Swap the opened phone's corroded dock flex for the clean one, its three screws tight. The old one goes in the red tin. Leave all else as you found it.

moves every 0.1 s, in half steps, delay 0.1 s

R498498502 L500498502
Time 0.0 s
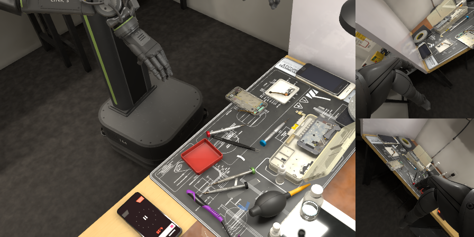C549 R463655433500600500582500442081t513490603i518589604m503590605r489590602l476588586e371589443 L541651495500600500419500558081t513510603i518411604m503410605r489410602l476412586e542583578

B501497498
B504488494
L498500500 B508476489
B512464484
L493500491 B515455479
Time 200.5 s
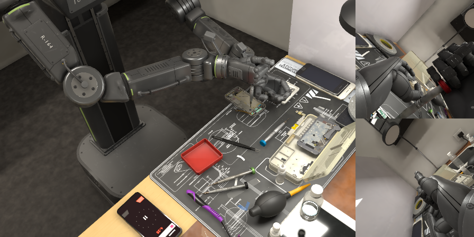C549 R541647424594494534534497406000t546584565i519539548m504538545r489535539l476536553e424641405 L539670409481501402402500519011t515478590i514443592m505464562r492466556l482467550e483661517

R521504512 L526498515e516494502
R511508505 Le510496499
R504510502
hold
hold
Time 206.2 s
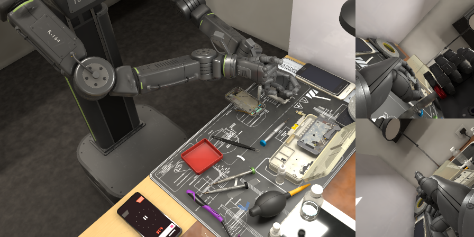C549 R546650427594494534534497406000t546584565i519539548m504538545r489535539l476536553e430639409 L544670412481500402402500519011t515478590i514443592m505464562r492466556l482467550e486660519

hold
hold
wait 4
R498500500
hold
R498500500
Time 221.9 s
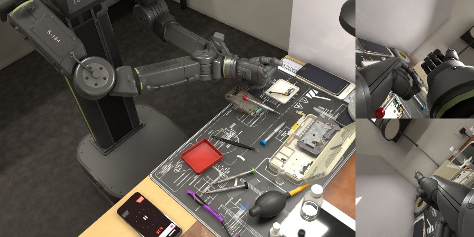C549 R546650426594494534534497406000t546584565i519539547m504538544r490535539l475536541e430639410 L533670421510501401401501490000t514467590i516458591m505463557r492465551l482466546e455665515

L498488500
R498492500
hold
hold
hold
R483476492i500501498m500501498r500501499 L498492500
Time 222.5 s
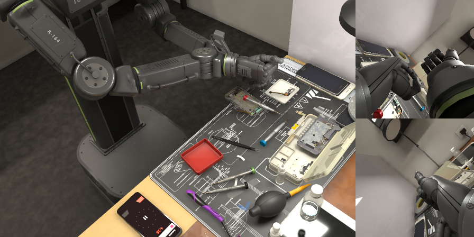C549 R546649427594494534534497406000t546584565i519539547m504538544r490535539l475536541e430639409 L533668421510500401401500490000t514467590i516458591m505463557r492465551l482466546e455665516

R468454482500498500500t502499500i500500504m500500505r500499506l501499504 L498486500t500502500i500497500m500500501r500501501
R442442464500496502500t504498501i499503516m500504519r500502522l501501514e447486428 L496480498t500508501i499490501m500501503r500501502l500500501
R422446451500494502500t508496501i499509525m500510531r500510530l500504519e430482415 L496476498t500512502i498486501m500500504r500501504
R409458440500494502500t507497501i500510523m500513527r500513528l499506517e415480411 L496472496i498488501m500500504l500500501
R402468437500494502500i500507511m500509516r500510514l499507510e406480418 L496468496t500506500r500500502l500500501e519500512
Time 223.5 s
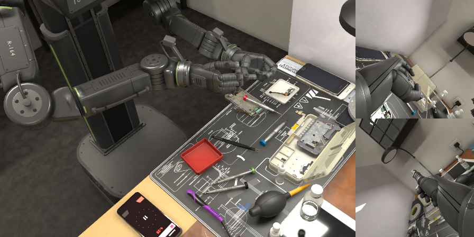C549 R515635406591496540540498408000t554581567i519549574m504550578r490547574l475543564e401632383 L532659419510501401401501490013t514478590i514443592m505463562r492466555l482466549e462665521

R398492435500492502500 L496476496e529496511
R398492435500492502500 L496478496e527496509
R398494435500494502500 L496482498e527496509
R398494435498494502500 L496484498e525496507
R400496435498494502500 L498484498e525496507
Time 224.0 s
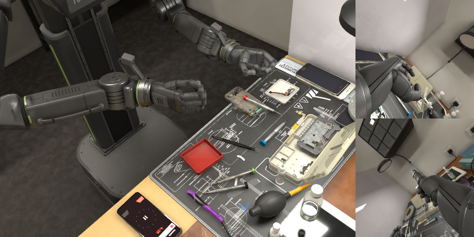C549 R494634392589498545545499411000t554581567i519549574m504550578r490547574l475543564e377624376 L531654418510500401401501490012t514478590i514443592m505463562r492466555l482466549e468664524

R411498442500494502500 L498484498e521496504
R424500452500494502500 L498486498e516498502
R442500464 L498490500e510498501
R459500475500496502500 L498492500e508500499
R476498487 Le504500500
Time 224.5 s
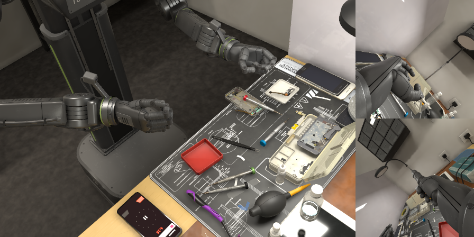C549 R477634381588500548548500412000t554581567i519549574m504550578r490547574l475543564e357617377 L531651417510500401401501490012t514478590i514443592m505463562r492466555l482466549e472663525

L500496502
hold
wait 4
R500498504
L500498504
hold
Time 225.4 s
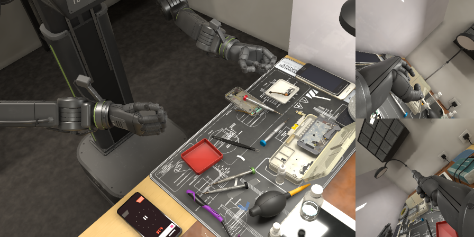C549 R475634380587500549549500413000t554581567i519549574m504550578r490547574l475543564e354616378 L531651417510500401401501490012t514478590i514443592m505463562r492466555l482466549e473663525

hold
hold
hold
L495496493499504494500
L484484470502514482500
L465470438506532461500
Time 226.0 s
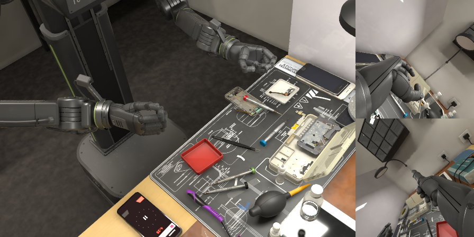C549 R475633380587500549549500413000t554581567i519549574m504550578r490547574l475543564e354616378 L531650417509500400400502491012t514478590i514443592m505463562r492466555l482466549e473663525

R500500502 L441462406511550436500
L417464389516568414500
L400482387524584393500
L396514403532596376500e628442439
L412554436543602366500e638422440
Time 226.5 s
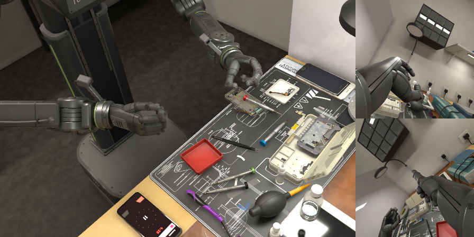C549 R475634380587500549549500413000t554581567i519549574m504550578r490547574l475543564e354616378 L514645395471517406422553534012t514478590i514444592m505463562r492466555l482466549e487660517

L453590479553604363500
L511614525561600368500
L574616568569590377500
L620598599573578395500
L644568616573562413500
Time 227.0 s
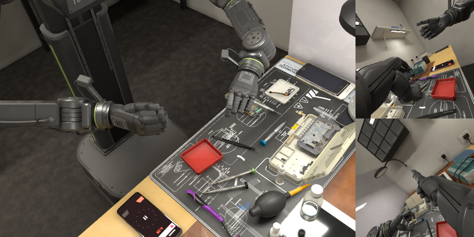C549 R475634380587500549549500413000t554581567i519549574m504550578r490547574l475543564e354616378 L514670399471588461535547581012t514478590i514444592m505463562r492466555l482466549e517637505

L644538616567548432500
L620514599555532451500
L580502569537520470500e529448491
L543496539
L516496516509504493500
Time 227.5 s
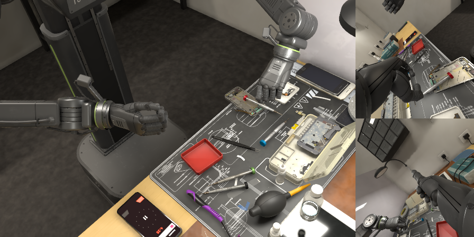C549 R475634380587500549549500413000t554581567i519549574m504550578r490547574l475543564e354616378 L537675418498600498563503578012t514478590i514444592m505463562r492466555l482466549e525625503

hold
hold
hold
L498500502
hold
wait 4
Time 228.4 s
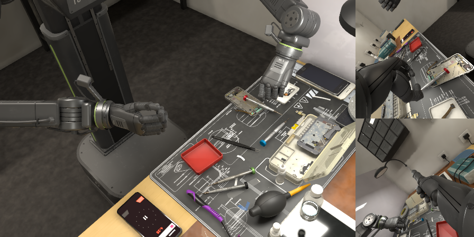C549 R475634380587500549549500413000t554581567i519549574m504550578r490547574l475543564e354616378 L538675419500600500563500577012t514478590i514444592m505463562r492466555l482466549e526623503

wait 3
L498528502
L498556502500498500500
L498570502
L498564502
L498550504
L498536502
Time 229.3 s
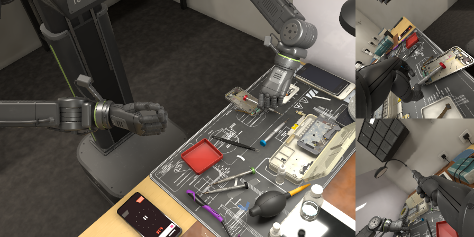C549 R475634380587500549549500413000t554581567i519549574m504550578r490547574l475543564e354616378 L538686419500600500563500578012t514478590i514444592m505463562r492466555l482466549e523628500

L498520502
hold
hold
hold
hold
Lt501495500i501505500l501501501
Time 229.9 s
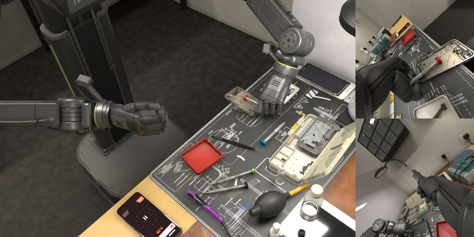C549 R475634380587500549549500413000t554581567i519549574m504550578r490547574l475543564e354616378 L538690419500600500563500578012t514478590i514444592m505463562r492466555l482466549e522629499

hold
Lt500496500i500505500
Lt500498500i501505500
Lt500499500i501505500
Lt500498500i501505500
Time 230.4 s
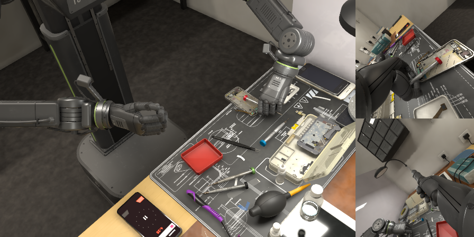C549 R475634380587500549549500413000t554581567i519549574m504550578r490547574l475543564e354616378 L538690419500600500563500578004t515473591i515450592m505463562r492466556l482467550e522629499

Lt500498500i500505500
Lt500496500i500505499
Lt500499499i500502498
Lt500497498i501504497m500500498r500500498l500500498
Lt500496497i501504497m500500497
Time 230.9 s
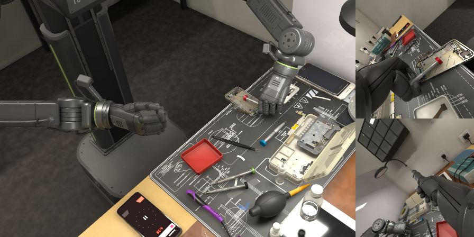C549 R475634380587500549549500413000t554581567i519549574m504550578r490547574l475543564e354616378 L538690419500600500563500578001t515472591i515454592m505463562r492466556l482467550e522629499

Lt501494497i501506497r500500497
Li501505498m500500497l501500498
Lm500500497r500500498
Lr500500498l501499498
Lm500500497r500500498l500500498
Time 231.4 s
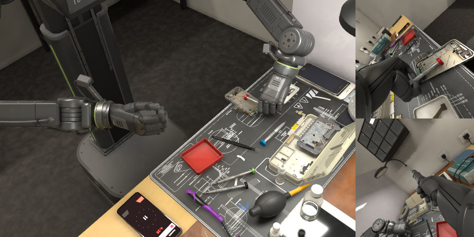C549 R475634380587500549549500413000t554581567i519549574m504550578r490547574l475543564e354616378 L538690419500600500563500578000t515472590i516454592m506463557r492467552l483467547e522629499

hold
Lm500500498r500500498l500500498
Lm500500498r500500498
L500492502
L500486502
L500472502t501496499m500499499r500499499l500499499
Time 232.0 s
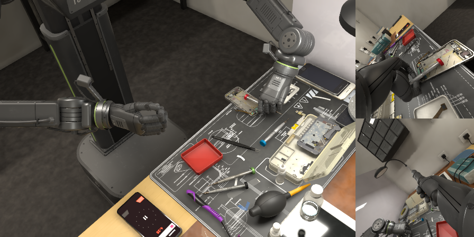C549 R475634380587500549549500413000t554581567i519549574m504550578r490547574l475543564e354616378 L538689419500600500563500578000t515471590i516454592m506463554r492467549l482467544e522629499

L498458502
L498434502
L498416502
L498432502t500495498r499499499l500499499
L498462504
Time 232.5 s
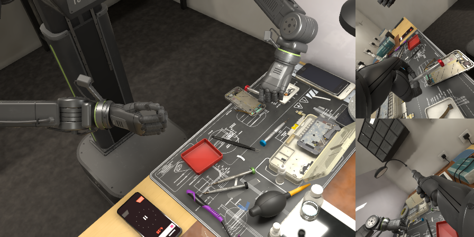C549 R475634380587500549549500413000t554581567i519549574m504550578r490547574l475543564e354616378 L538678419500600500563500578001t515472590i516454592m506462553r492466548l482466543e525625502

hold
L500496502
Li501505497r500499499
hold
hold
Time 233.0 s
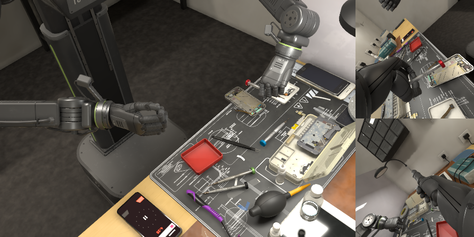C549 R475634380587500549549500413000t554581567i519549574m504550578r490547574l475543564e354616378 L538675419500600500563500578001t514472590i516454592m506462553r491465547l482465542e526624503

L498496500498492502500
L496494500495486507500e501500512
L494492499491476513500
L490490499490468519500
L490490499488462521500
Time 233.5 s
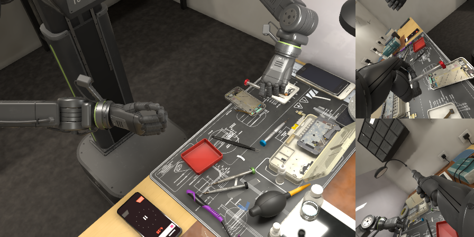C549 R475634380587500549549500413000t554581567i519549574m504550578r490547574l475543564e354616378 L537674419496600497555505583001t514472590i517455592m506462553r491464547l482465542e526624505

L490490499489462523500
L490492499489462525500
L490490499487464526500
L490490499487464528500
L490490499487464528500
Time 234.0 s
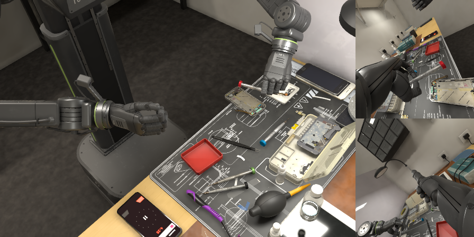C549 R475634380587500549549500413000t554581567i519549574m504550578r490547574l475543564e354616378 L535672418480597485528520594001t514472590i517455592m506462553r491464547l482465542e525627513

L490492499487464528500
L490492499487466530500t502495499
L488492499487466530500e491512529
L490492499487468530500
L490492501488468532500
